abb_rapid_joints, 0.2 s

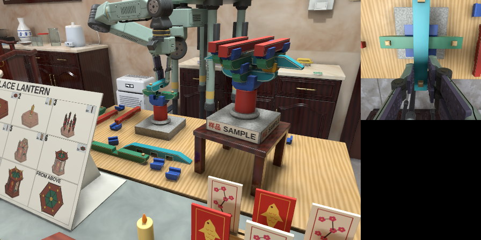R joints 27 111 -70 125 -62 93 81, 490 236 203, 0 0 -100, 37 -93 0, 19. Torso joints 615. Base. Camera 1069 962 421, -62 -68 -39, -73 68 -2
MoveAbsJ [27.0,110.7,-70.3,125.0,-61.7,92.9,80.7], vmax, fine, tool0;
g_MoveTo 19.0;
Set_torso [615.3];
Set_base [0.0,0.0,0.0];

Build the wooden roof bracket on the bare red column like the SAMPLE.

MoveAbsJ [27.0,110.3,-71.3,125.7,-62.7,92.2,81.0], vmax, fine, tool0;
g_MoveTo 10.2;
